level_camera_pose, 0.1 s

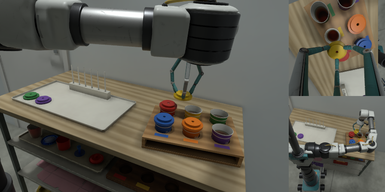R 175 317 707, -1 100 0, -94 -1 -33, 53, tips 0 -33 199, 28 17 199, -28 17 200. Base. Camera 478, 2 43 90, 100 -5 0
R544579427499600500406499467053t500500500i500500500m500500500 B500500500

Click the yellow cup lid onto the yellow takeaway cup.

R554579423500600500406500467038t500503499i497498499m503498500
